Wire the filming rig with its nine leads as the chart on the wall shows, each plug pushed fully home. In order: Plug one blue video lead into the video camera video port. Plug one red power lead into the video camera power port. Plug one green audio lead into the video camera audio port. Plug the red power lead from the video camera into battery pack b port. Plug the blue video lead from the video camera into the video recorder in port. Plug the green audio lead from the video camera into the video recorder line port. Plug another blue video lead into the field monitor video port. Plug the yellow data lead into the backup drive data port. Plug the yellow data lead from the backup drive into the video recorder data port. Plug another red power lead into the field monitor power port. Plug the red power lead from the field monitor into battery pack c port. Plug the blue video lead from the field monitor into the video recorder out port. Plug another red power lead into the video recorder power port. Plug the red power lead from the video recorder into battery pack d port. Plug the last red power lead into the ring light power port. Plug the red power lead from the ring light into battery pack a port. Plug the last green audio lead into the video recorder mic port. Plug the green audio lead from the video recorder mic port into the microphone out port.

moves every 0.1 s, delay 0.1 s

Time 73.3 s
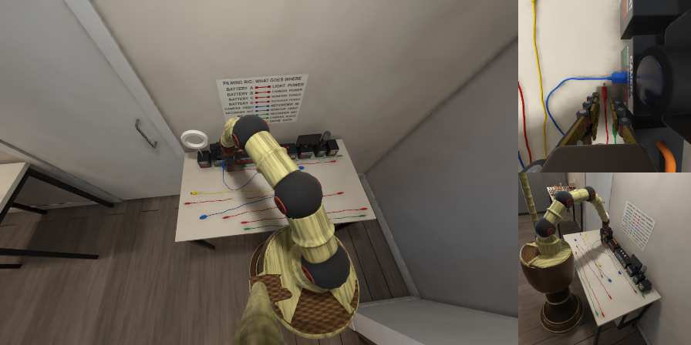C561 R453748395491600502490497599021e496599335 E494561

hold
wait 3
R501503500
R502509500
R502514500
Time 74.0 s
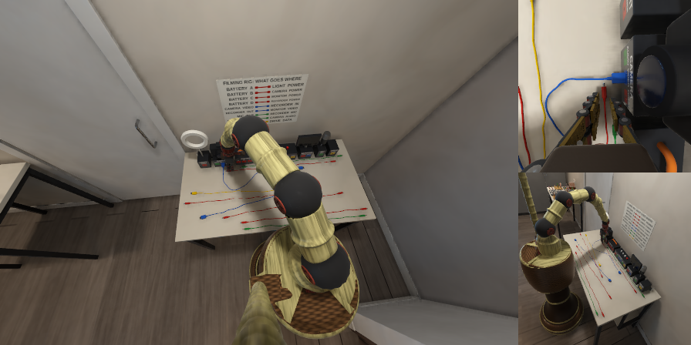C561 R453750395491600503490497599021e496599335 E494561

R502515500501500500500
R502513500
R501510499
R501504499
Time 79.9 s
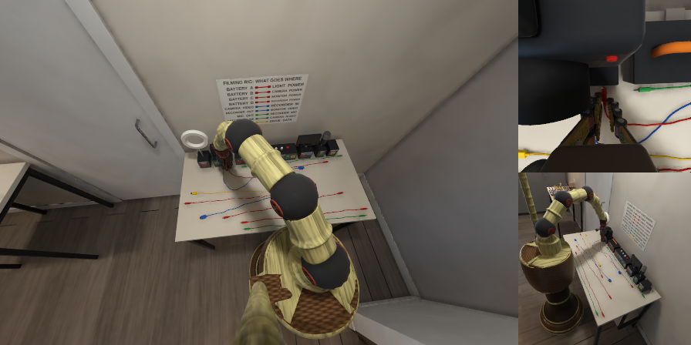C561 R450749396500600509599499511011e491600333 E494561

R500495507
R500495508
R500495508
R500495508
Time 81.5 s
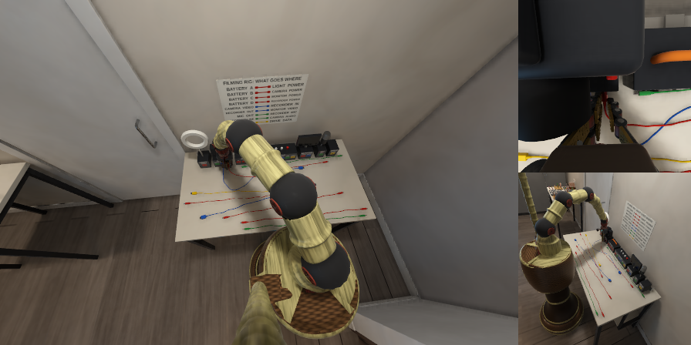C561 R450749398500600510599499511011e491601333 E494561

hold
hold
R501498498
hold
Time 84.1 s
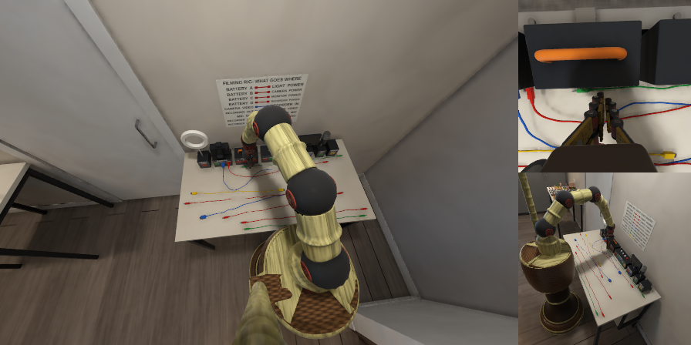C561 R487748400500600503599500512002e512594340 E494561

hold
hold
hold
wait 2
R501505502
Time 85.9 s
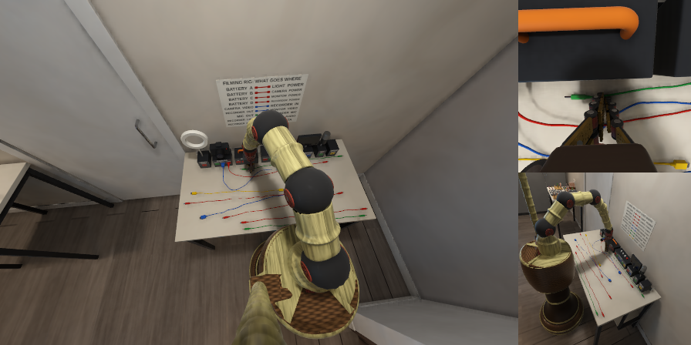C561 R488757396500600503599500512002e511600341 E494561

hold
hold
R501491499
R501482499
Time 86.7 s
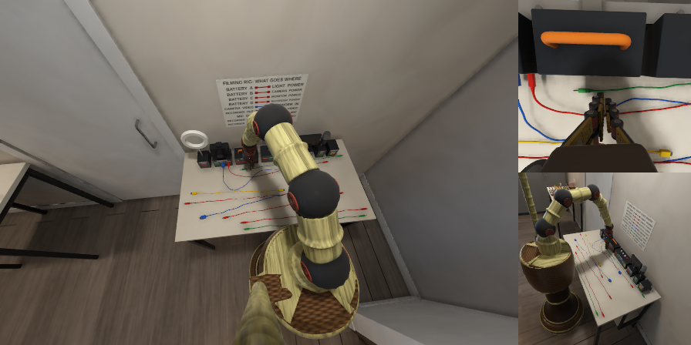C561 R488745396500600504598500521002e512591337 E494561

R498488498500475500500
R498493498500474500500
R498496497500474501500
R497497497500474501500
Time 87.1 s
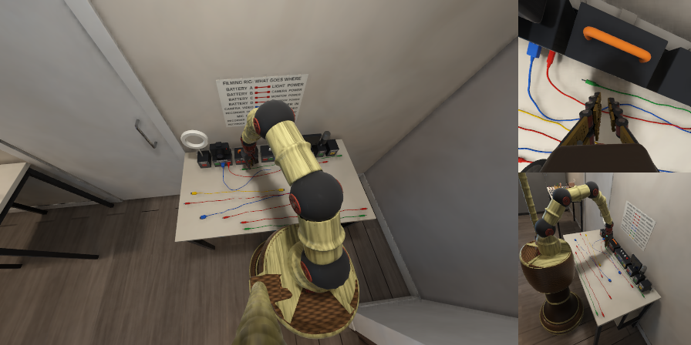C561 R486741395498600504584499555018e512587335 E494561

R498498497501474501500
R498498497501474501500
R498498497501475501500
R498498497500475501500
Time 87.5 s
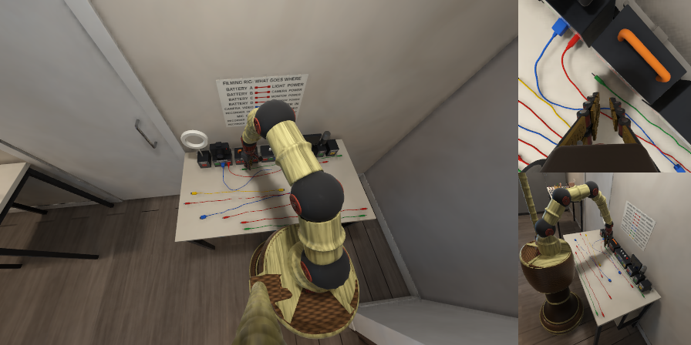C561 R485741394495600504557500582020e513586335 E494561

R498498497500474501500
R498498498500474501500
R498498497501474501500
R497499498501475501500
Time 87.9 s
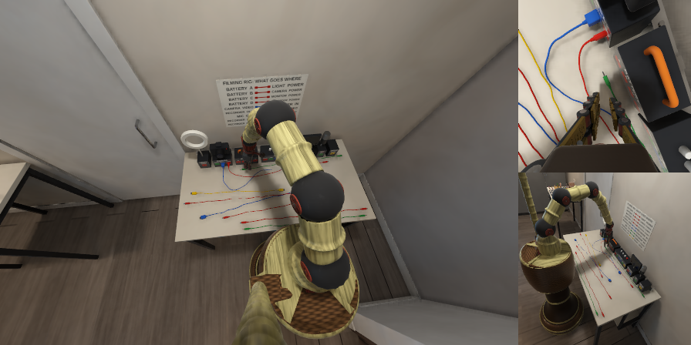C561 R484741394493600501523500597020e513586335 E494561

R495503501500476501500
R493509505500480501500
R492514509500488500500
R492515512
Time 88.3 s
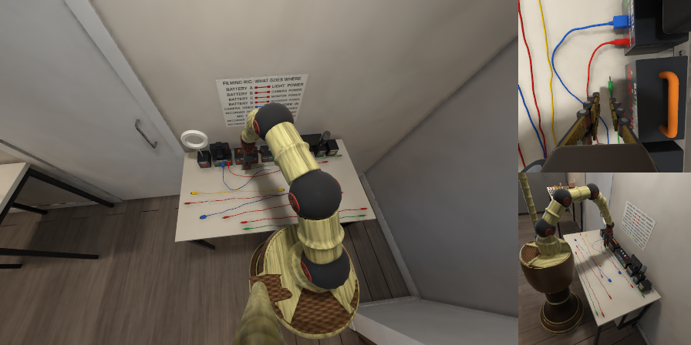C561 R481744395492600499491500600020e512590337 E494561

R495510508
R500505502500500501500
R502500499
hold
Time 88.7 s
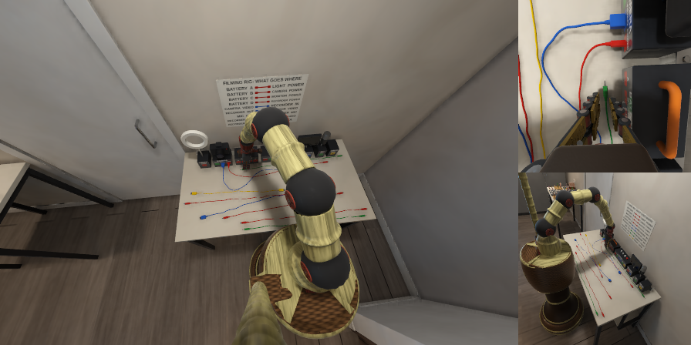C561 R479749398492600499489500599020e511596339 E494561

hold
hold
hold
hold
R501498499
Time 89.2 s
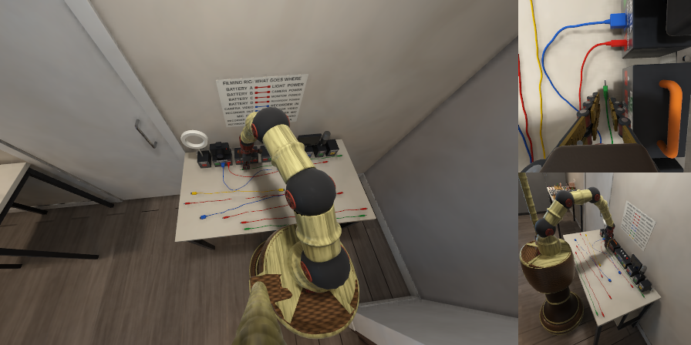C561 R479749398491600499489500599020e511596339 E494561

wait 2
R501503500
R500509501
R501514501500499500500
R501516501
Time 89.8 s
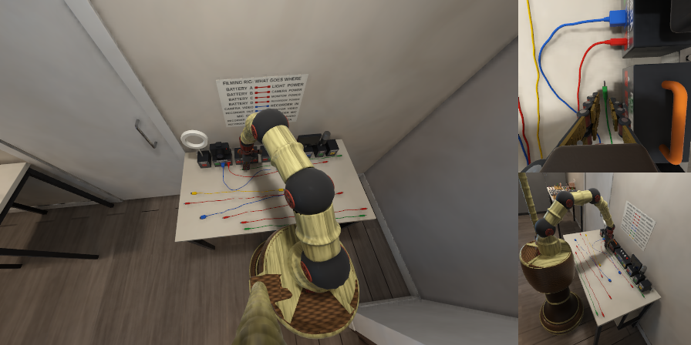C561 R479751399491600499489500599020e510598340 E494561

R501514500
R501510499
R501504499
hold
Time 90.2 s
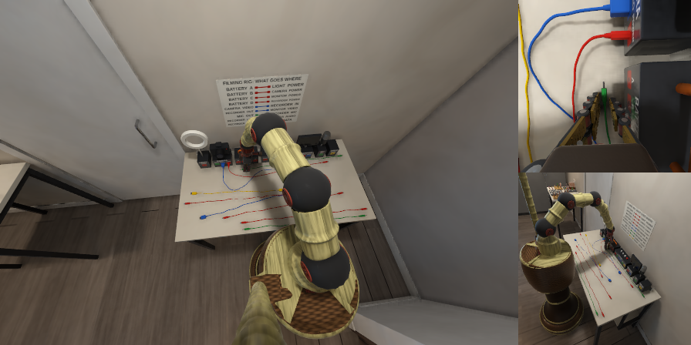C561 R479757399491600498489501599020e510603342 E494561

hold
R501499499501500500480
hold
hold
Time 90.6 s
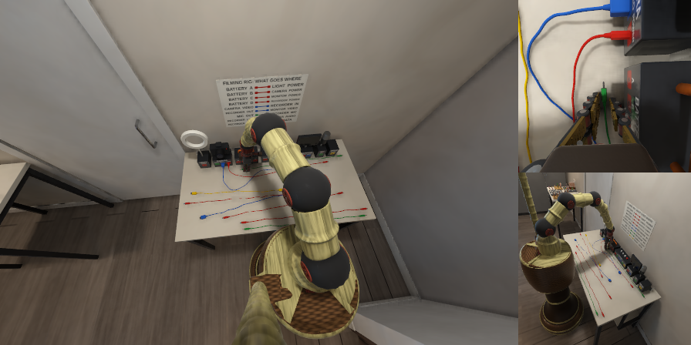C561 R479757399492600499489500599020e509603342 E494561

hold
hold
hold
hold
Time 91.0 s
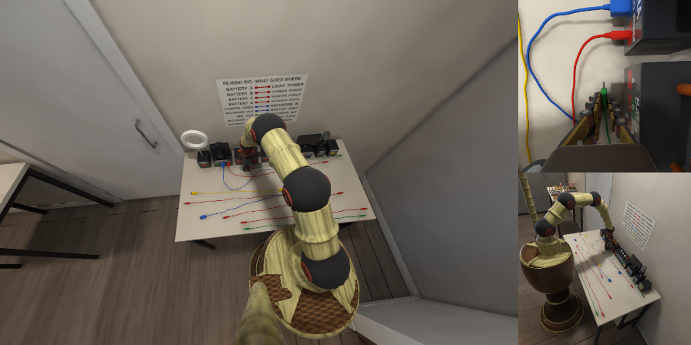C561 R479758399492600499489500599011e509603342 E494561

hold
hold
hold
hold
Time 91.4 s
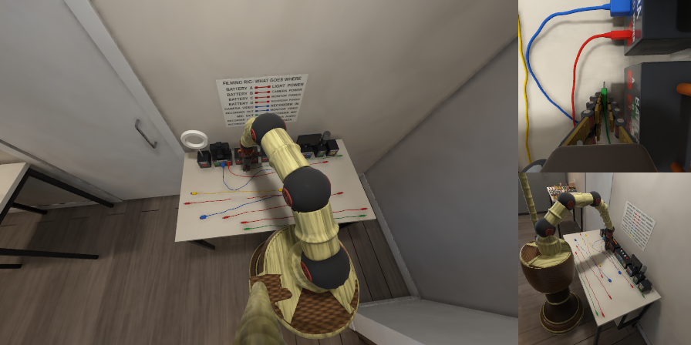C561 R479758399492600499489500599010e509603342 E494561

hold
R501491499
R500481499500501500500
R495469498500505500500
R490463494499511500500
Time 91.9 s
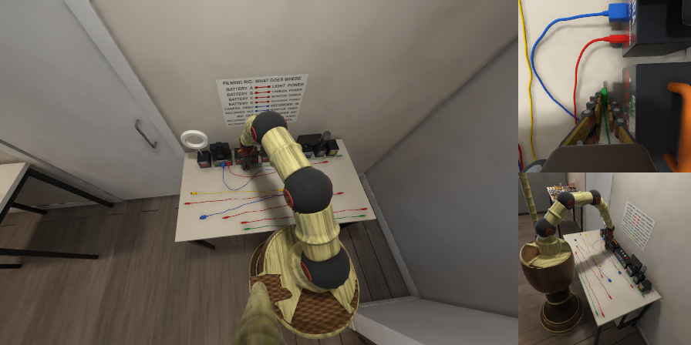C561 R479753398492600500490499599010e510600341 E494561

R483468492500518501500
R477478490500523501500
R474488490499526500500
R474492491499527500500
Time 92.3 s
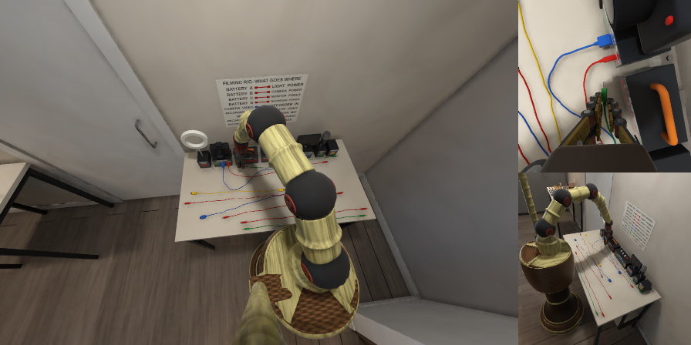C561 R470742396491600502518499598010e507591336 E494561

R475496490500527501500
R475497489501527501500
R475498488500527501500
R475498489500526501500
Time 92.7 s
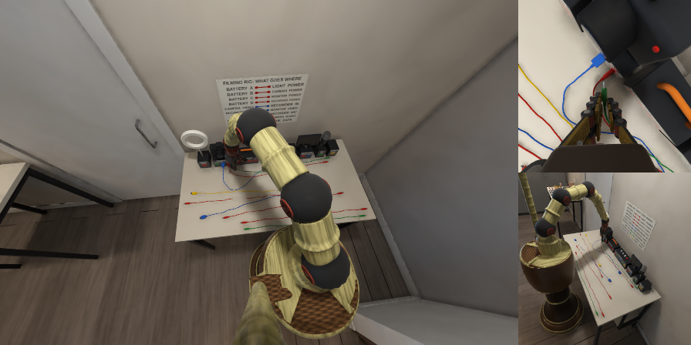C561 R460741392493600505555499584010e500590332 E494561

R475498489500526501500
R475498490500527501500
R474498490500527501500
R474499489501527501500
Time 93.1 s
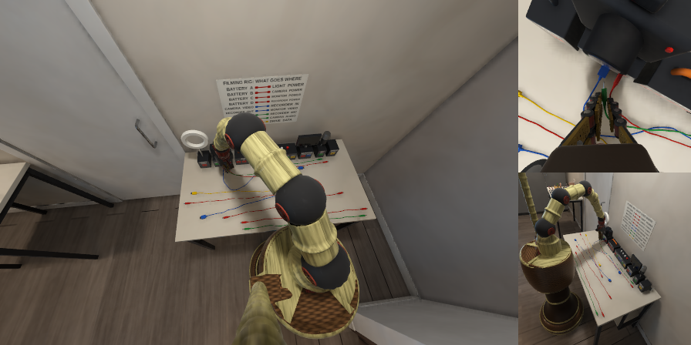C561 R449741388495600508582500557010e493590328 E494561

R475499489501527501500
R476501491500526500500
R476508499500521500500
R479516507500516501500
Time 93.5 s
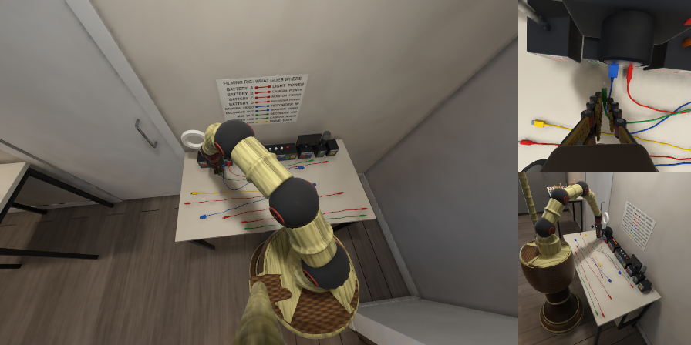C561 R438742385498600510598500522010e486593325 E494561

R486518513500509501500
R492512515
R498505511
R500500506
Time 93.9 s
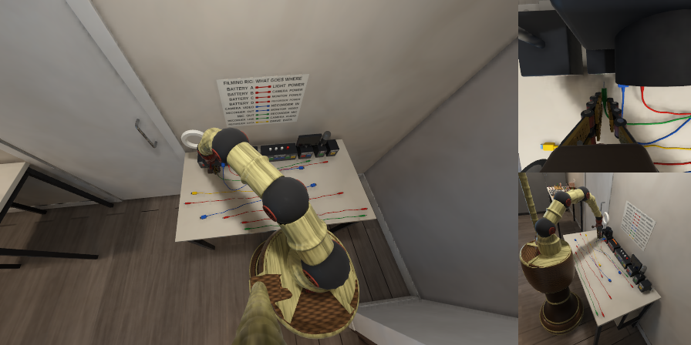C561 R432749389499600509599500511010e482604327 E494561

hold
hold
R501498499
hold
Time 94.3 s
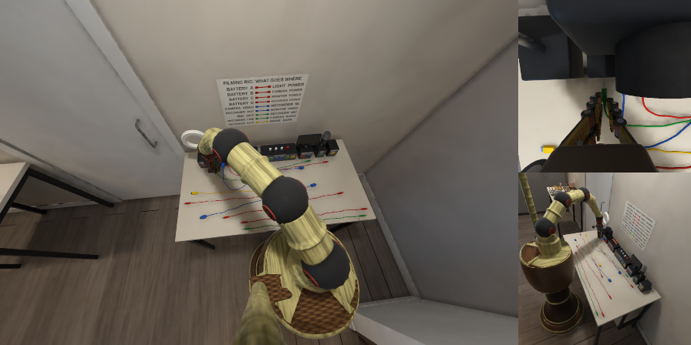C561 R432749391499599510599500511010e482605328 E494561

hold
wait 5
R501497500
R501497501500499500500
R501497503
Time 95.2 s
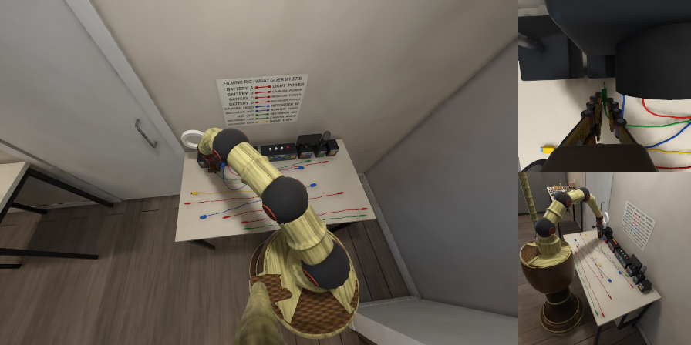C561 R432749391499599510599500511010e482605328 E494561

R501498505
R501497507
R500497509
R499496511501500500500
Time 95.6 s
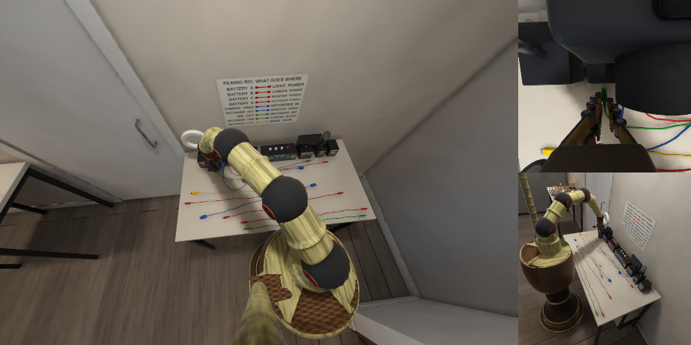C561 R432749393499600509599500512010e482606329 E494561

R500495510
hold
R500495507
R500495508
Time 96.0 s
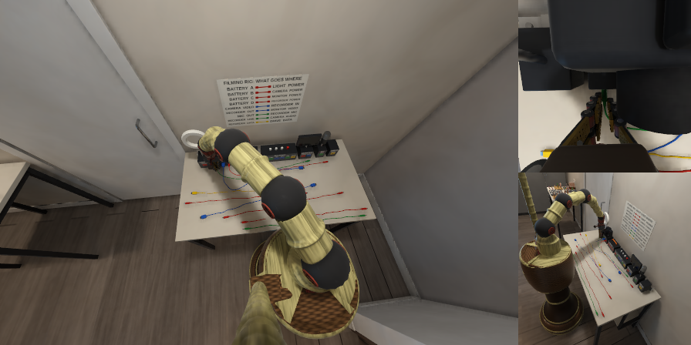C561 R432749396499600508599500513010e482608331 E494561

R499495508
hold
R500495504
hold
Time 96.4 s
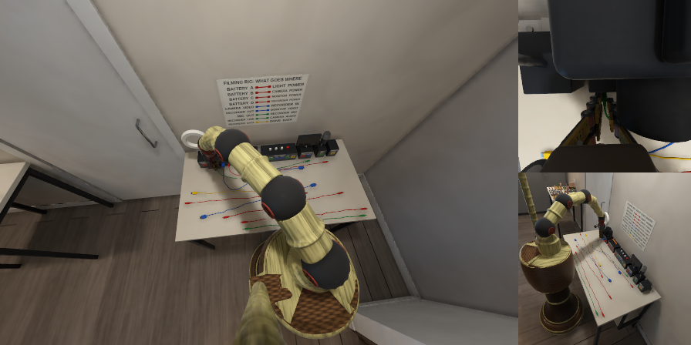C561 R431749397499600508599500513010e482609331 E494561

hold
R501496502502500500510
R501498499502500500509
R501498498
R501498497
hold
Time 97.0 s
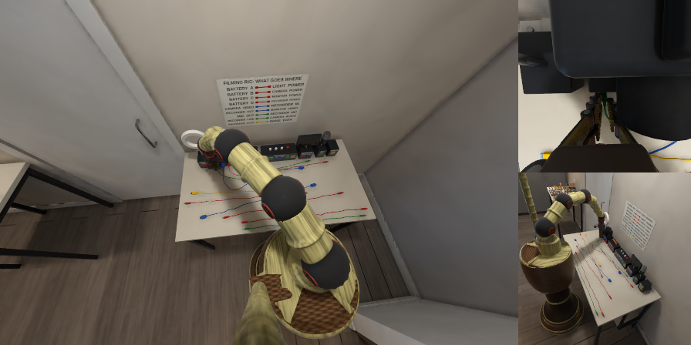C561 R431749396499600510599499513013e482608330 E494561

hold
hold
hold
hold
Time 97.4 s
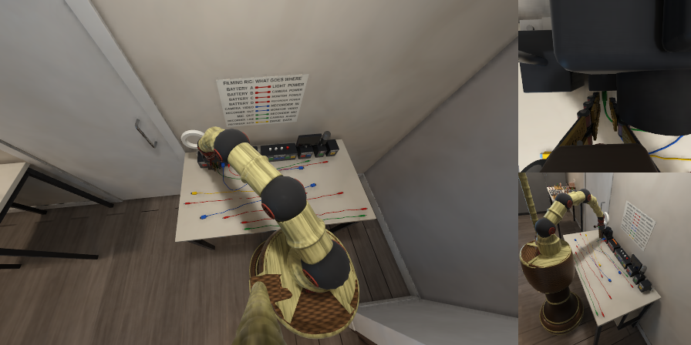C561 R431749396499599510599499513019e482607330 E494561

hold
R502492495
R506486491500501501500
R520482488500504501500
R537483487500508500500
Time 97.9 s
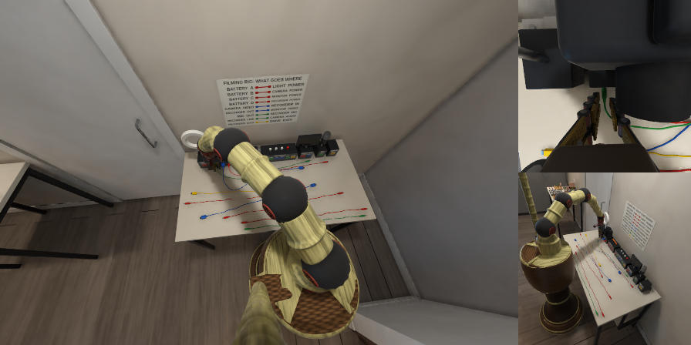C561 R432747394499599510599500512019e483604328 E494561

R552487489499512500500
R560491492499514500500
R563495494499515500500
R563496496499515499500
